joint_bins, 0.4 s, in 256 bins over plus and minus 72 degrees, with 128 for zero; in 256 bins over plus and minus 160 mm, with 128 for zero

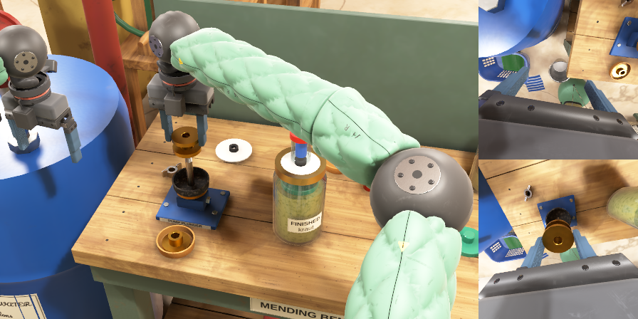R joints 113 4 -99 71 -66 90 -121, 823 198 1009, 0 0 -100, 12 -99 0, 56. L joints 122 65 -106 105 106 -99 39, 714 436 999, 0 0 -100, 0 -100 0, 110. Torso joints 448. Camera 34 -240 1687, 71 30 -64, 36 -93 -3

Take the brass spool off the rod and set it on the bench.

130 142 129 151 128 126 137 106 128 128 128 128 128 128 128 255 128
